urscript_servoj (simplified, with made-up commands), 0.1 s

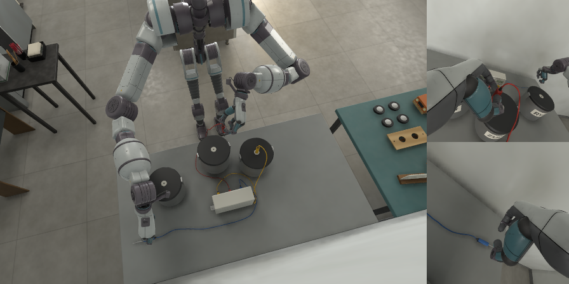R joints 89 38 -57 56 38 -66 20, 975 -477 151, -5 -28 -96, 99 -15 -1, 13, tips 25 35 133, 26 82 135, 9 54 93. L joints 63 39 -46 134 29 -72 103, 628 -27 285, 20 -75 -63, -97 -26 0, 1, tips 24 -43 133, 27 -73 135, 9 -56 78. Torso joints 494. Base. Camera 1167 -157 1305, -43 6 -90, 24 97 -5
right: servoj([1.5498, 0.6568, -0.9986, 0.9773, 0.6553, -1.1451, 0.3488])
right: rq_move(228)
right: set_thumb([0.025, 0.035, 0.133])
right: set_index([0.026, 0.082, 0.135])
right: set_middle([0.009, 0.054, 0.093])
left: servoj([1.0910, 0.6807, -0.8092, 2.3301, 0.4982, -1.2539, 1.7973])
left: rq_move(252)
left: set_thumb([0.024, -0.043, 0.133])
left: set_index([0.027, -0.073, 0.135])
left: set_middle([0.009, -0.056, 0.078])
set_torso([0.494])
set_base([0.000, 0.000, 0.0000])

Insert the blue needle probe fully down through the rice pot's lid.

right: servoj([1.5474, 0.6203, -1.0275, 0.8604, 0.6132, -1.0611, 0.3041])
right: rq_move(227)
left: servoj([1.1098, 0.5968, -0.8318, 2.2687, 0.4462, -1.2485, 1.8110])
left: rq_move(255)
left: set_thumb([0.025, -0.050, 0.130])
left: set_index([0.028, -0.065, 0.131])
left: set_middle([0.008, -0.055, 0.079])
set_base([0.000, 0.000, -0.0002])
